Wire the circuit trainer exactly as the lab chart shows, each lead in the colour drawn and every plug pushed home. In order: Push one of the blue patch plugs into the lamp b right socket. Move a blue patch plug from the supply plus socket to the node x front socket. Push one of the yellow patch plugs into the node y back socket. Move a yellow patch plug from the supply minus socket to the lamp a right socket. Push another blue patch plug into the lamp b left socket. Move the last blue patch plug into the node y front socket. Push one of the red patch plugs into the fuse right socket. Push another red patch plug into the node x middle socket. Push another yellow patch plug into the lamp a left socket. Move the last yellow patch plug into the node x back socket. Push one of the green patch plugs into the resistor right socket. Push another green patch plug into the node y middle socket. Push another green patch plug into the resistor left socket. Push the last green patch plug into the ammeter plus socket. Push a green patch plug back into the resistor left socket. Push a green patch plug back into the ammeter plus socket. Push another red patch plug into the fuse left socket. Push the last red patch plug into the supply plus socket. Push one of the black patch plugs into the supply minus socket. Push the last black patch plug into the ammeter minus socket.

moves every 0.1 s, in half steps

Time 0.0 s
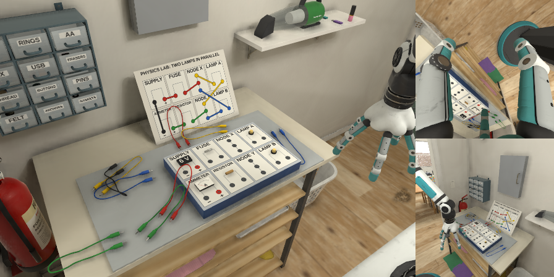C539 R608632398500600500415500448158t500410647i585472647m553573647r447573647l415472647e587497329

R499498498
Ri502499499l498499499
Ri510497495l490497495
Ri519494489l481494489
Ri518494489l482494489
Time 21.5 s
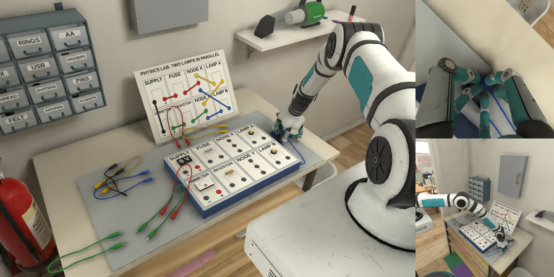C539 R583703507490596528535530411035t500474633i513496640m515521633r485521633l489497639e583571418

hold
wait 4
R499506498
R499512496499500502500
Ri499500500
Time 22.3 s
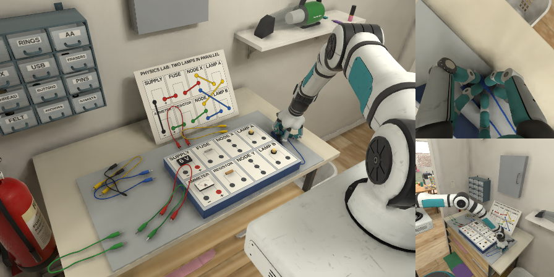C539 R583703507489595528534530411035t500474633i512496639m515520633r485520633l489497639e583571418

Rl501500500
hold
hold
Ri490503497l510503496
Ri489503496l511503495
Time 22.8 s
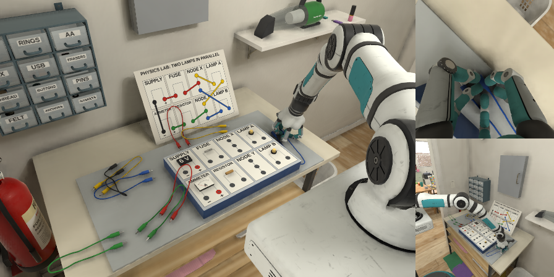C539 R583703507489595528534530411035t500474633i512497639m515520633r485520633l490497639e583572418

hold
R498512494i490502495
hold
Rl510501494
hold
hold
Ri491502496
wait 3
R498504494
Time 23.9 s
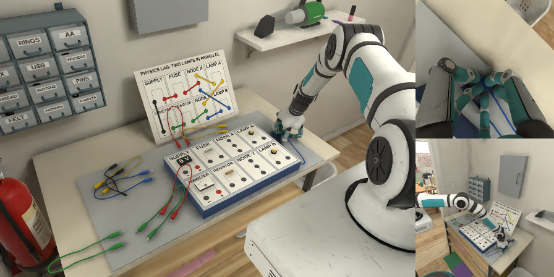C539 R583703507489595528534530411035t500474633i512497639m515520633r485520633l490498639e583572418

R498492494
R498474494
R498456494
R497444497
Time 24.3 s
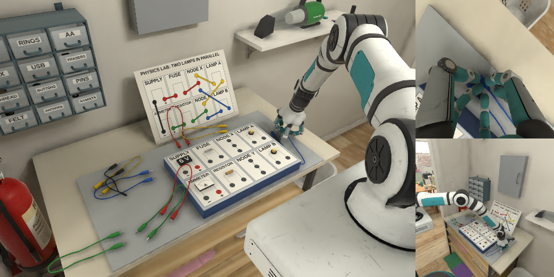C539 R583697507489596527534529411035t500474633i512498641m515520633r485520633l490498639e583566417

R496450495i490502496
R497468497
hold
hold
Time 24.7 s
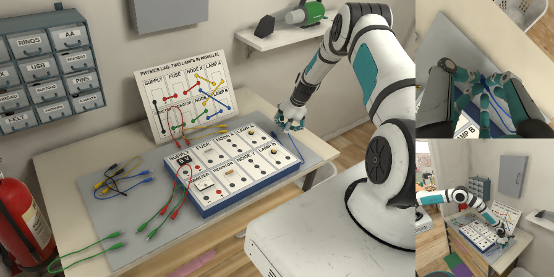C539 R582692506489596527534529411035t500474633i512500642m515520633r485520633l490498639e583560416

hold
hold
hold
hold
Rm495494502r505494502
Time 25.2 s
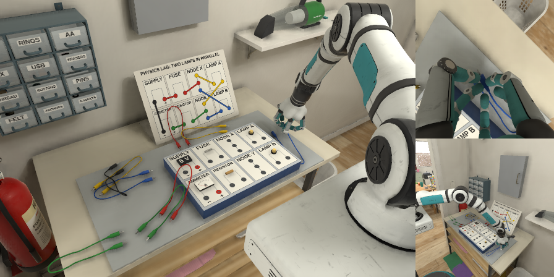C539 R582692506489596527534529411035t500474633i512500642m515520633r485520633l490498639e583560416

Ri490501495m501502504r499502504
Rm502503505r498503505
Ri490502496m505506505r495506505
Rm504505505r496505505
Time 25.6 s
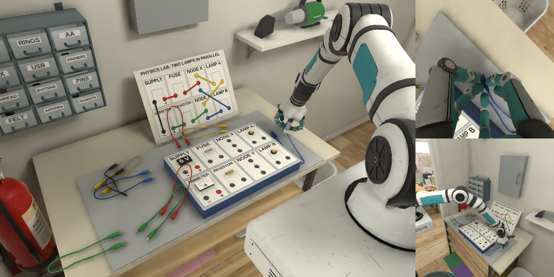C539 R582692506489596527534529411038t500474633i512501643m516522638r484522638l490498639e583560416

Rm503504504r497504504
Rm503504504r497504504
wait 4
Rm503504503r497504503
Ri490501495
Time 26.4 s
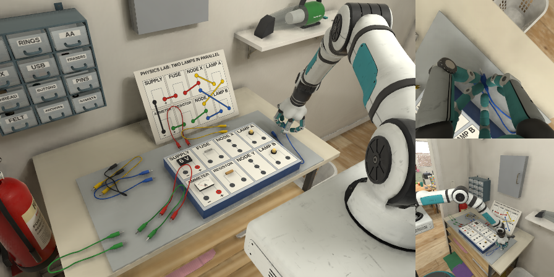C539 R582692506489596527534529411048t500474633i511502643m521528644r479528644l491497639e583561416

Ri490501496
hold
Ri490501496
hold
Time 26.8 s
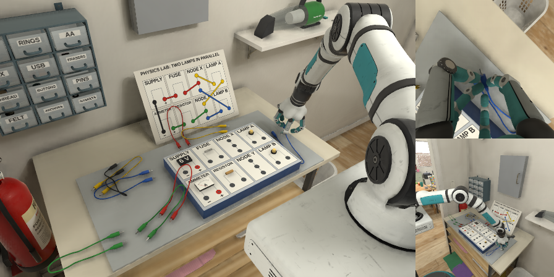C539 R582692506489596527534529411053t500474633i511504644m523531646r477531646l491497639e583561416

hold
hold
hold
Ri490501495m495494502r505494502
hold
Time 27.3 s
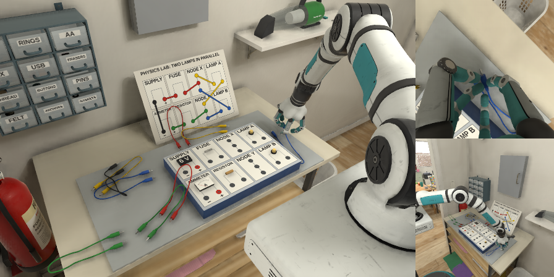C539 R582692506489596527534529411052t500474633i511504645m522531647r478531647l491498639e583561416

Rm495494502r505494502
Ri491502496m495493501r505493501
Ri495501498m495493501r505493501
Rm495493501r505493501
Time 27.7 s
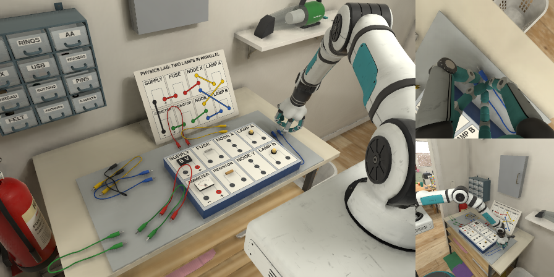C539 R582692506489596527534529411040t500474633i505506642m517524649r483524649l496498636e583561416

Rm495493500r505493500
Rm495493500r505493500
Rm495493499r505493499
Rm494492498r506492498
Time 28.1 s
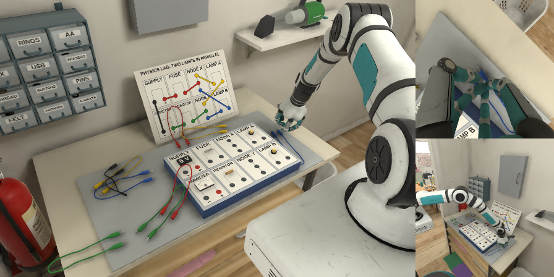C539 R582692506489596527534529411027t500474633i505506643m512516650r489515650l496498636e583561416

Rm493490496r506491497
hold
Rm497495497
Rm494492496
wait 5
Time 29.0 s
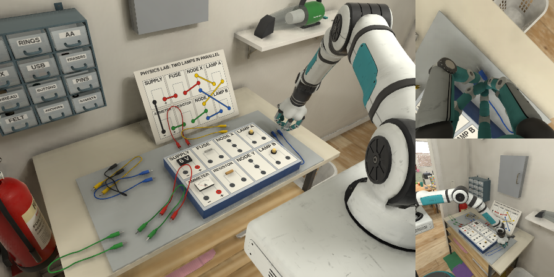C539 R582692506489596527534529411020t500474633i504504643m510514650r493508648l495497636e583561416

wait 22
Rt500509505i507493502l491499507
hold
Rt500510505i508494502
Rt500506505i511496503l493499505
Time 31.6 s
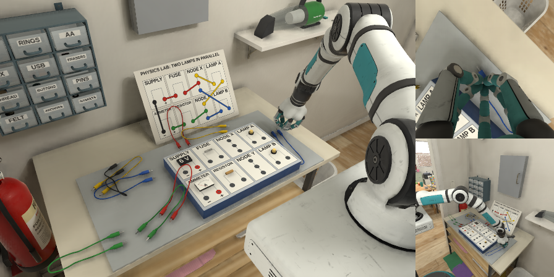C539 R582692506489596527534529411010t500482638i509497644m507510648r494507648l488495642e583561416

Rt500500506l495499504
Rt500495507
Rt500495505m498498499
hold
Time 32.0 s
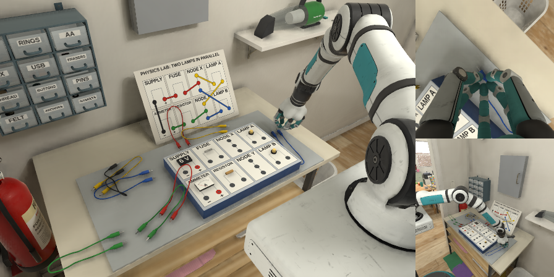C539 R582692506489596527534529411010t500480646i517494646m507508648r494506647l483494646e583561416

hold
Rt500512500i492503500m497497497r503499498l508503500
hold
Rt500512499
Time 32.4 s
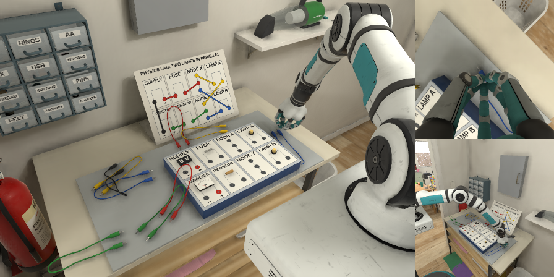C539 R582692506489596527534529411003t500489647i513496647m507508647r494506646l487495648e583561416

Ri492503498l508503498
Rm497497498
hold
hold
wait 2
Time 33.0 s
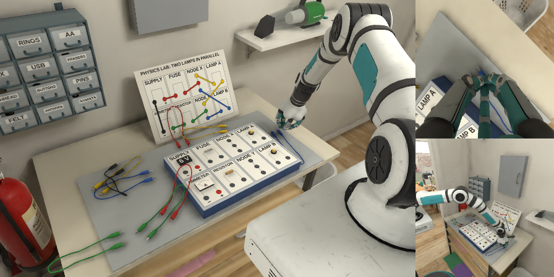C539 R582692506489596527534529411003t500491647i511497648m507509647r495507646l488496649e583561416

R499502502496498499500
R497506505493498496500
R495508505490500494500
R495506504491502496500
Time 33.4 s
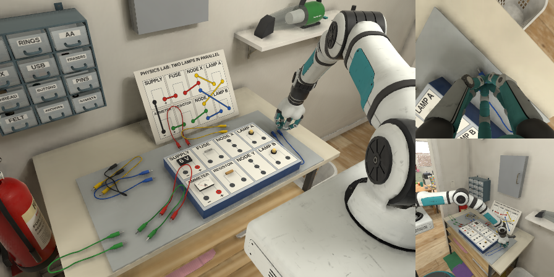C539 R582693508491597522535523409003t500491647i511497648m507509647r495507646l488496649e582565417

R497502503491500496500
R497500503491500496500
R494496508488500495500
R491492511488500495500
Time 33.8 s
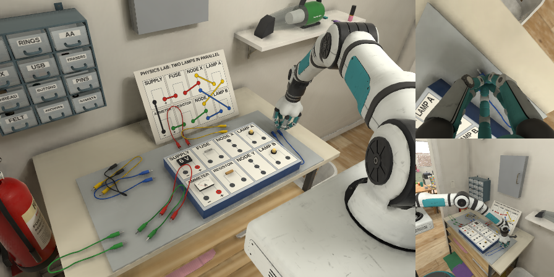C539 R581694509494599514536515408003t500491647i511497648m507509647r495507646l488496649e581571418

R491490513491500496500
R491492513491500496500
R491494513491500496500
R491494511491500496500
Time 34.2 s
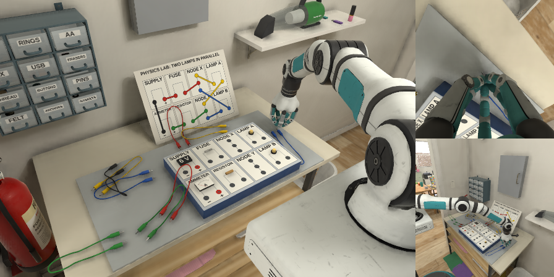C539 R579692512497600507536507407003t500491647i511497648m507509647r495507646l488496649e578581418

R495494505
hold
hold
hold
R501478496t500492492i545485508m506509488r493511489l456486507
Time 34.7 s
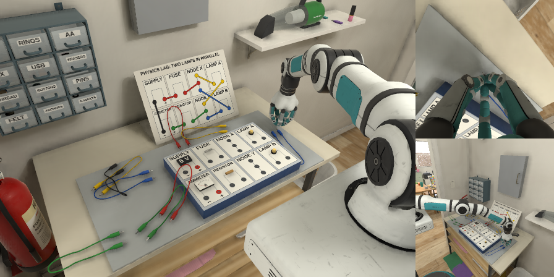C539 R578692513498600505536505407003t500491647i511497648m507509647r495507646l488496649e578586417

R502460493t500484486i594469488m508512486r490514487l407470487
R504450493t500485488i595469480m508513490l405469480
R505454488t500488494m506509495r493510495
R504452491i526491482m503504498l474491483
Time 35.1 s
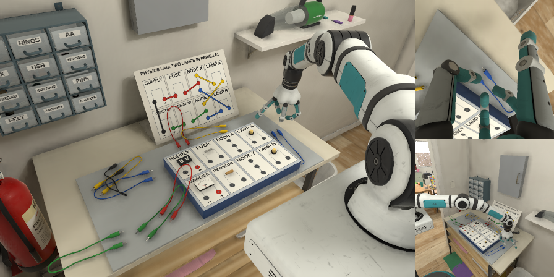C539 R579684512498600505536506407032t500476634i601467639m514520635r486519633l397467638e578574418

R504456491t500499498i512496490l491497492
R502472493t500500499l496499496
Rt500500499i504499496l497499497
hold
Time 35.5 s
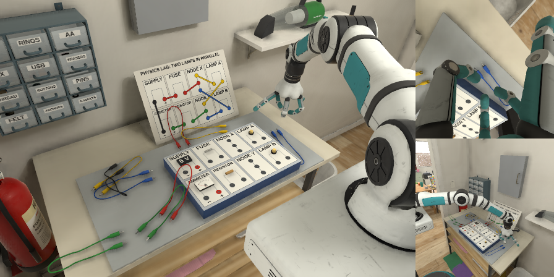C539 R580678511498600505536506407036t500474633i612464630m515521633r484521633l389464630e579567418

Rt500500499
Ri501500498l501501500
Ri491503507l511504508
Ri484505512l516505512
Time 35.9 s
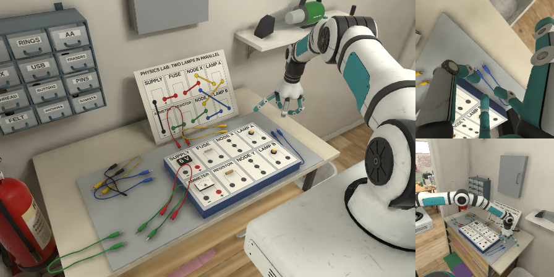C539 R580678511498600505536506407036t500474632i611464630m515521633r484521633l390465631e579567418

Ri484505512l516505511
Ri483505510l517505510
Ri482506509l518506509
Ri482506508l518506508
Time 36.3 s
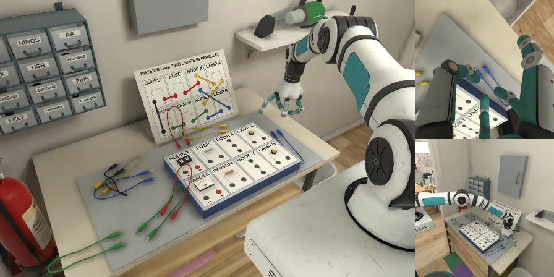C539 R580678511498600505536506407036t500474632i588472645m515521633r484521633l413472646e579568418

Ri482506507l518506506
Ri481506505l519506505
Ri481506504l519506504
Ri481506503l519506502
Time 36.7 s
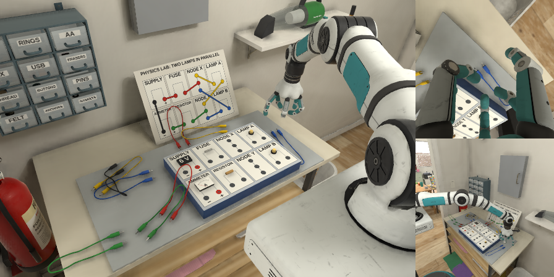C539 R580678511498600505536506407036t500474632i566479652m515521633r484521633l435479652e579568418

Ri481506501l519506501
Rt500499500i481506500l519506500
R501500498502500499500i484505499l516505499
R504520493512498505500i488504498l512504498
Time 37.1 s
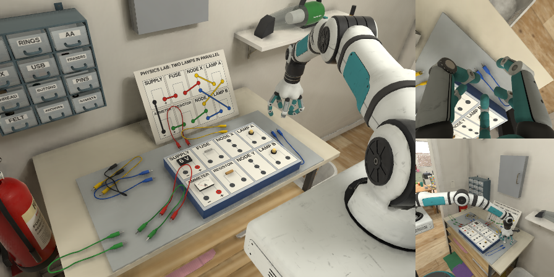C539 R580679511497600506536507407036t500474633i545485652m515521633r484521633l456486652e579567418

R508542485524498510500i491503498l508503498
R513554480530500512500i493502497l506502497
R513558478530502510500i494502497l505502497
R511554480521502507500i495502497l505502497
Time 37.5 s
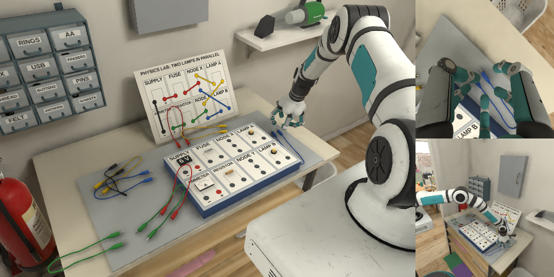C539 R582691508490596526535528410036t500474633i536488649m515521633r484521633l464489648e582561417

R508544485i496501498
R504524493
Rl501500499
hold
hold
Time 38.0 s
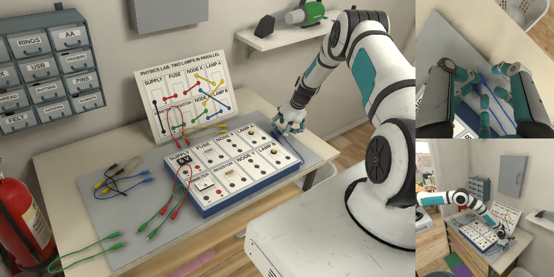C539 R583695507489596527535530411036t500474633i533489647m515521633r484521633l467489647e583564417

R490498494500498500500
R483500492500494500500
R486500494
hold
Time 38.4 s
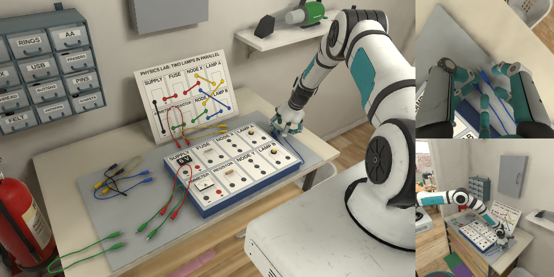C539 R580696506488596527537529412036t500474633i533489647m515521633r484521633l467489646e582564417

R499498498
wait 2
R499500498
R502500499500502500500
R502500499
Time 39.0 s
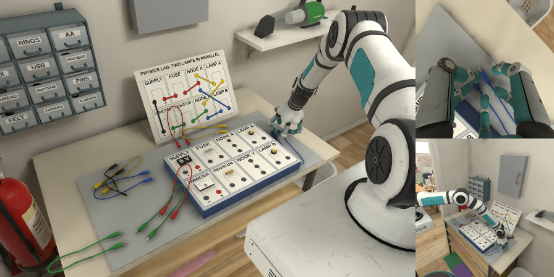C539 R580696506489596527537529412036t500474633i533489647m515521633r484521633l467489646e582564417

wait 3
Ri498501500l502500500
hold
Ri496501499l504501499
Ri496501499l504501499
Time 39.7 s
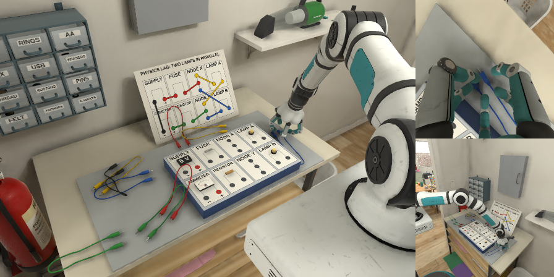C539 R581696507489596527536529412036t500474633i531490647m515521633r484521633l469490646e582565417

Ri496501499l504502499
Ri496501499l504502499
Ri496501499l504501499
Ri496501499l504501499
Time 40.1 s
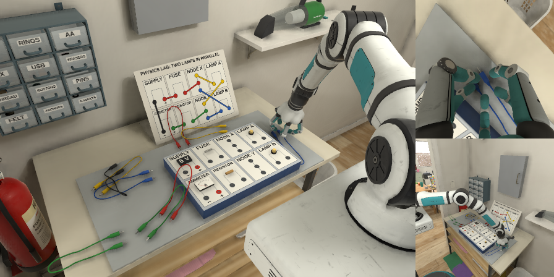C539 R581696507489596527536529412036t500474633i527491646m515521633r484521633l473491645e582565417

Ri496502499l504501498
Ri496502498l504501498
Ri496502498l504501498
Ri496501498l503501498
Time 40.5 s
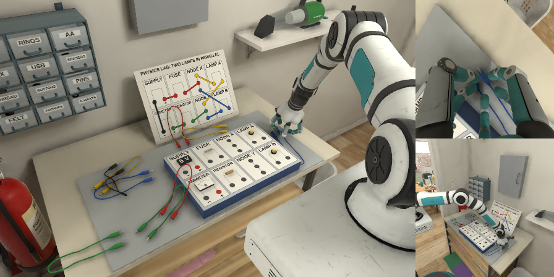C539 R581696507489596527536529412036t500474633i522493644m515521633r484521633l478493643e582565417

R499500496l503501499
R499508496i497501498
R499516498i497501498
R499518498i497501498l502501499
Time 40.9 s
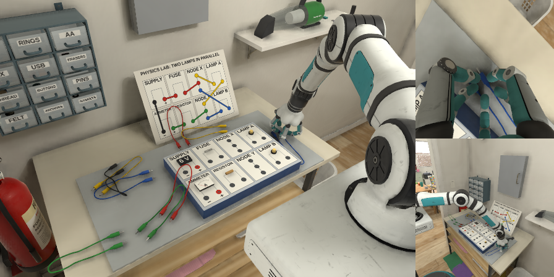C539 R581699506489596527536529411036t500474633i519494642m515521633r484521633l480493642e582566417

R499518498i497501499l502501499
R499512498l502501499
R499508498i498501499l502501499
Ri498501499
